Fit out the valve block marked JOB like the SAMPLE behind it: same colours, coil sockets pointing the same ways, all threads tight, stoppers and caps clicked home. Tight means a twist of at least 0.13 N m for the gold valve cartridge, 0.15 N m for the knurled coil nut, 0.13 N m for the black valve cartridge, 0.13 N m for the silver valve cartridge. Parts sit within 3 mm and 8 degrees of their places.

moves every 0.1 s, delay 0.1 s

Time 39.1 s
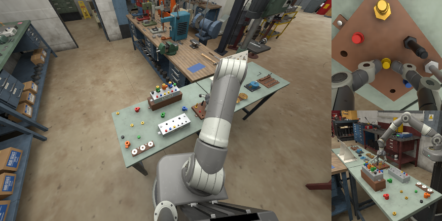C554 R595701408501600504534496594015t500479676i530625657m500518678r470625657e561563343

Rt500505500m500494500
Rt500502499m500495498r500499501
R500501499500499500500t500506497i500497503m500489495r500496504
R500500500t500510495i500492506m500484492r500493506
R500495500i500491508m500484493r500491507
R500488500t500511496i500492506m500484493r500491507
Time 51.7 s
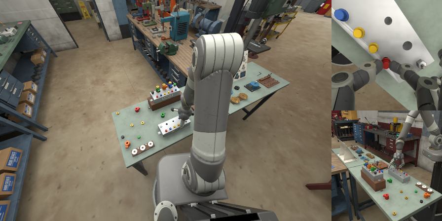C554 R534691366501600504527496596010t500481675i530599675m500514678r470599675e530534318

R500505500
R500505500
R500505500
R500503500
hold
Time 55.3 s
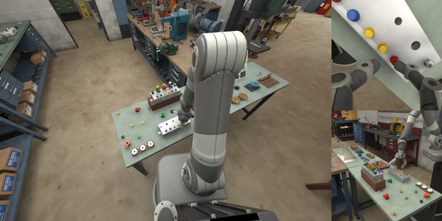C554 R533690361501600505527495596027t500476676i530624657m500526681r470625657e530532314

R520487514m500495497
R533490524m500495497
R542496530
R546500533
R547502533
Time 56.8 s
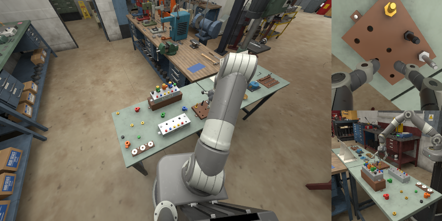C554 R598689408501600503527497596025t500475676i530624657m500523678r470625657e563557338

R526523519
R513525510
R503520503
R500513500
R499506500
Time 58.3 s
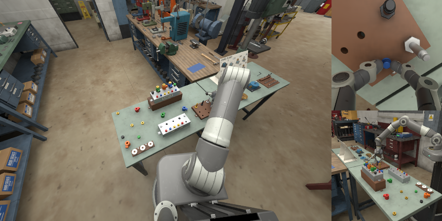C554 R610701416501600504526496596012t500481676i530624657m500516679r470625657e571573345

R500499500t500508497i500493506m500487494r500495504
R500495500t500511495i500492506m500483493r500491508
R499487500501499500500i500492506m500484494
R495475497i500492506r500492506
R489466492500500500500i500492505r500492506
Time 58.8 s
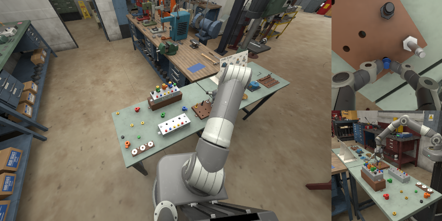C554 R610697416501600505526495597010t500482675i530615664m500515678r470616664e570571344

R475466483i500492505m500484493r500492505
R461473473i500492505r500493505
R453483468i500492505
R451491466i500492505r500496502
R450496466i500491504r500501499
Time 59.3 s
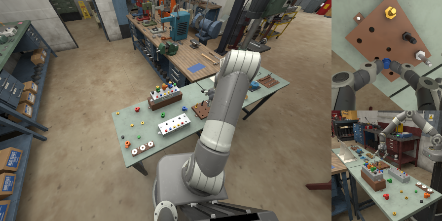C554 R592683403501600505526494596009t500482675i530603672m500515678r470607671e560551334

R450497466499501500500r500501499
R450497465i500496502r500497501
R449497465
R450497466r500495502
R451499467r500495503
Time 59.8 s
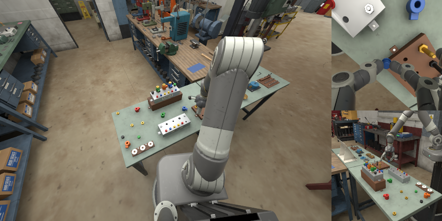C554 R564681384502600505526494596009t500482675i530595676m500515678r470602673e545537321

R455504469i500499500r500494503
R461509473499501501500
R473516482
R485520490
R494516495
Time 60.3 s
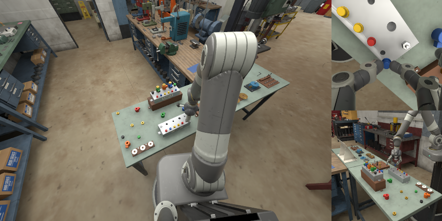C554 R544686371502600505527495596009t500482675i530594676m500515678r470596676e535533315

R498509499
R500503500
hold
hold
hold
R500501500
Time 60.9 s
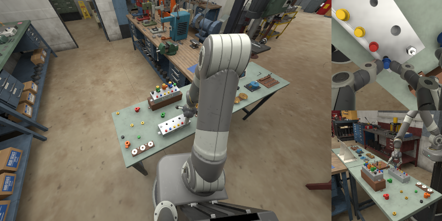C554 R543690370501600504527495596009t500482675i530594676m500515678r470596676e535535318

R500503500
R500505499
R500505499
R500505500
R500504500
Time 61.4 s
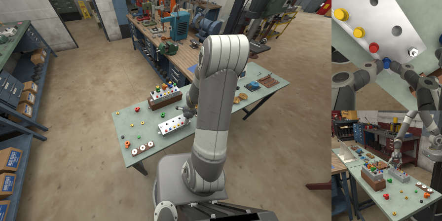C554 R543692370501600504527495596009t500482675i530594676m500515678r470596676e535536320

R500504500
R500504500
R500503500
R500502500
hold
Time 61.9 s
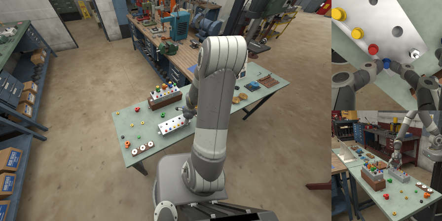C554 R543694370501600504527495596009t500482675i530594676m500515678r470596676e535537322

hold
Rt500508497m500488495r500499500
R500500500t500503499m500496499
Rt500499500m500501500r500501500
Rt500498500m500502500r500501500
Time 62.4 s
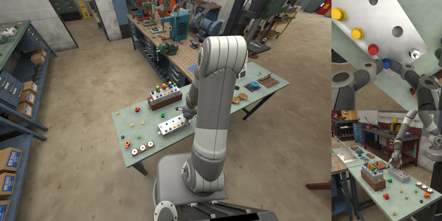C554 R543694370501600504527495596011t500482675i530594676m500516678r470594676e535537322

Rt500496500m500503500
Rt500496500
hold
Ri500514493m500502500r500514492
Ri500517491r500520488
R500499500i500520488r500522486
R500497500i500517488m500501500r500515489
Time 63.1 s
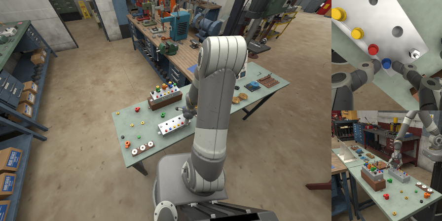C554 R543694370501600504527495596020t500477676i530605671m500520678r470607670e535537322

R500494500i500513491r500509492
R500492500i500508494r500504496
R499492498i500504497
R499493496i500502498
R498496491
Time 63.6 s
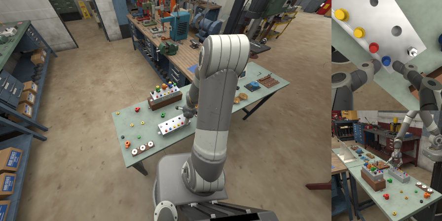C554 R542691369501600505527495596021t500477676i530624658m500521678r470619662e535535319

R497499488
R498504492i500503497
R500508497
R500511499
R500512498
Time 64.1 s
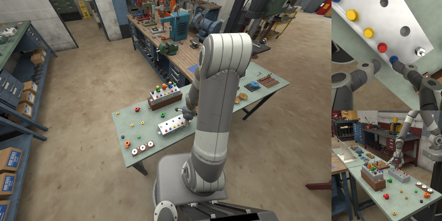C554 R542691366501600505527495596020t500477676i530622660m500520677r470619662e535534318

R500511497m500503502
Rm500503503
R499509497m500504504
Rm500505505
R499508497t500494500m500512505
R499502497t500493500m500515506
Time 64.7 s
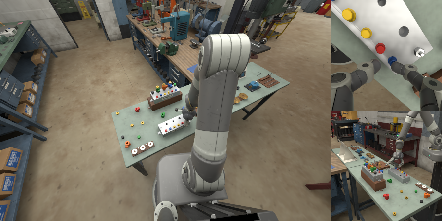C553 R542692367502600507527493596018t500477676i530622659m500518675r470619662e534535319

R499495497m500516506
R500490500m500515505
R497488500m500507501
R482488497m500496498
R465489493m500493497
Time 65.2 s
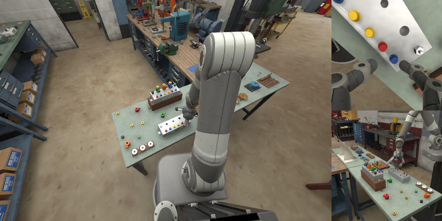C554 R541688365501600505527495596041t500470676i530622659m500535681r470619662e534532315

R452494491499501500500
R444498489
R442501489500501500500
R441501489500502500500
R441502488
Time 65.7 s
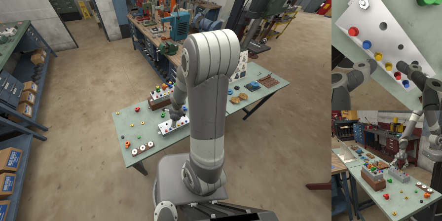C554 R515685360501600504529495596035t500470676i530622659m500528678r470619662e520531309

R441503488500501500500
R442503489500501501500
R442503488500501501500
R441503489500501501500
R441502489500501501500
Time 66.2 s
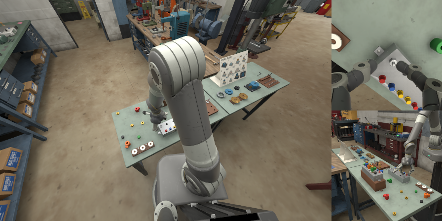C554 R482687354502600504532496595035t500470676i530622659m500528678r470619662e503533305

R441502488500501500500
R442503488500501500500
R442503489500501501500
R442503489500501501500
R442503489500501501500
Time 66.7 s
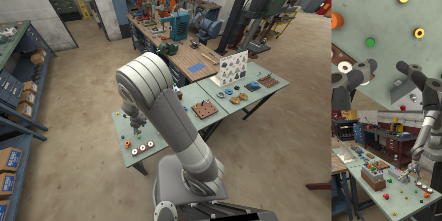C554 R450688348502600504534496594035t500470676i530622659m500528678r470619662e486540300

R442504489500501501500
R446505490500501501500
R453507491501501501500
R463508492
R473509494500501501500
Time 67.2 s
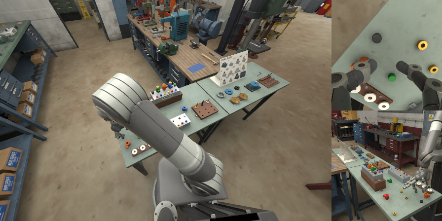C554 R419691342502600504536495593035t500470676i530622659m500528678r470619662e471550296

R485508498
R495506500
R499502500
hold
hold
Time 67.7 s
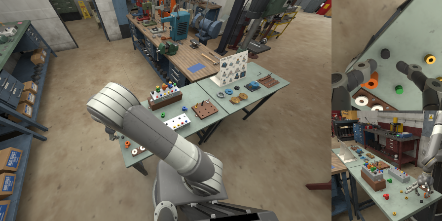C554 R411695341502600504537496593035t500470676i530622659m500528678r470619662e466556296

R500505500
R500510500
R501516499
R501521500
R501522500
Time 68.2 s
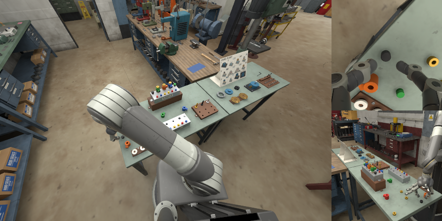C554 R411699340502600504537496593035t500470676i530622659m500528678r470619662e465558297

R501520500
R501514500
R500508500
hold
hold
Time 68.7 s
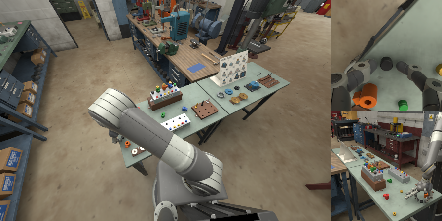C554 R412708340502600504537496593035t500470676i530622659m500528678r470619662e461563299

hold
Rt500504500i500503497m500495500r500505495
R501500501500499500500
Rt500504500m500495500
Rt500504500i500503497m500495500
Rt500504500m500495500
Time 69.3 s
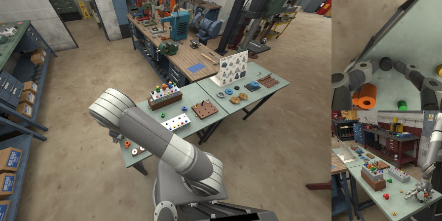C554 R412708341501600504536496593026t500474675i530621660m500523678r470619662e461563299

Rt500504500m500495500
R500500499500499500500t500499500m500498499
R500499500t500506498i500502498m500488496r500504497
R500494500t500513495i500498501m500478490r500500499
R501488500t500519492i500495504m500473487r500496503
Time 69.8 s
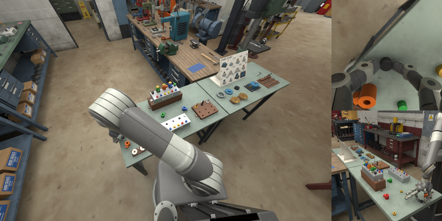C554 R412708340501600504536496593019t500476676i530620661m500519678r470620661e461563299

R506477501i500494505m500474488r500492506
R514467503t500519493i500495504r500492506
R529465507i500496503m500474488r500492505
R543471510r500492505
R551480512t500518493i500498501r500492505
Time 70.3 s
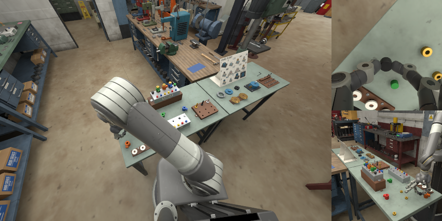C554 R421693343501600504536496593017t500477675i530610669m500518677r470609669e470552297

R555488512500501499500r500492505
R556492513i500499500r500492505
R556492513i500496502r500494503
R556492513i500494503
R556493512i500493504
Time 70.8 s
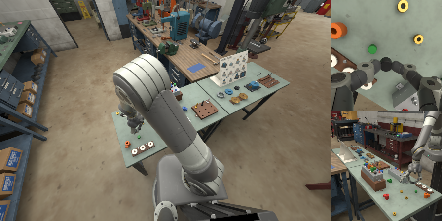C554 R451687349501600504536495593017t500477675i530606671m500518677r470598675e487540300

R556493512i500494503r500498501
R556494513i500495503r500497501
R552496512
R545498510
R534503508500501499500
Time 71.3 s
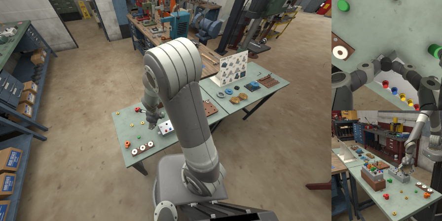C554 R481684356501600504536496593017t500477675i530598675m500518677r470594676e503533303

R525508506
R513509503
R504507501
hold
hold
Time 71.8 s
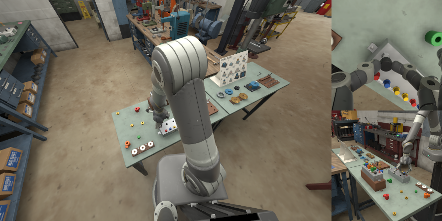C554 R490687358502600504537495593017t500477675i530598676m500518677r470594676e506533307

R500500500
hold
Rt500521491i500501499m500469485r500501500
R500502500t500527488m500461479
R500505500t500528487i500500499m500460478
R500506500i500498501m500460477r500499500
R500505500i500497501m500459477
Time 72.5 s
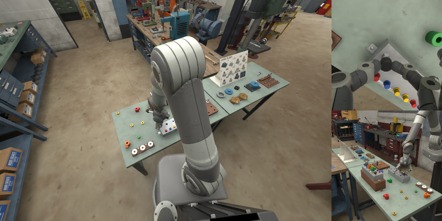C554 R490688358502600504537495593017t500478675i530598675m500518677r470596676e506534308

R500505500
R500505500
R500505500
R500505500
R500505500
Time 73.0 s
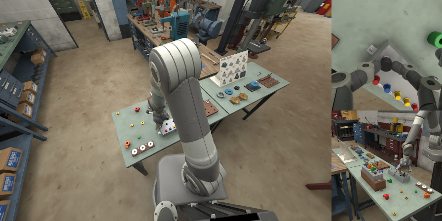C554 R490691358502600504537495593017t500478675i530595676m500518677r470594676e504536310

R500506500
R500508501
R500509501
R500509501
hold
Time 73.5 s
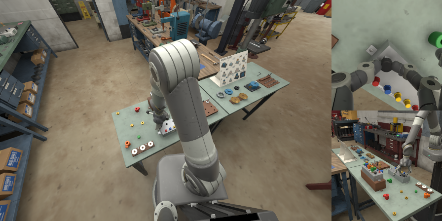C553 R490692359502600505537495593016t500479674i530595676m500518677r470594676e504536311

R500507501
R500504501
R500503501
R500502501
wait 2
R500501501t500514495m500477491
R500500501t500501500m500499500
R500496501t500499500m500501500
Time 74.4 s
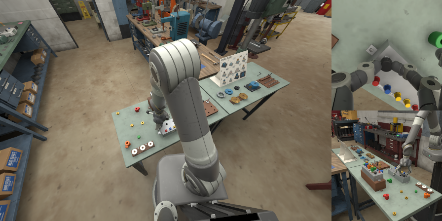C554 R490692358502600504537495593017t500478674i530595676m500518677r470594676e504536310

R498491500t500498500m500502500
R488485496t500497499m500503499
R476484490500501500500t500495500i500509496m500506500r500509496
R462495485t500496500i500517491m500506500r500517491
R452507481499501500500t500497501i500517490r500517490
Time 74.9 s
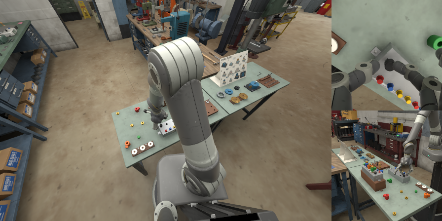C554 R485686356502600505538495593025t500474675i530597675m500523677r470596676e504533305

R448512479499502500500t500498501i500516489r500516489
R448512480500502500500i500514490m500501501r500514489
R452512481i500510492r500511492
R458511483500501501500i500506495r500507495
R466508486500501501500
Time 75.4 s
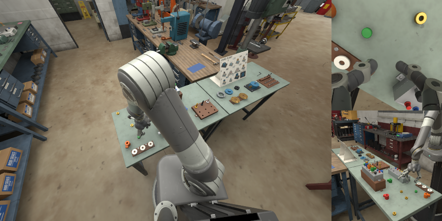C554 R457691346503600504540495591033t500471676i530621660m500527678r470622659e488539300

R475506489500501501500r500501499
R484503493i500501499
R492502497
hold
R500500500
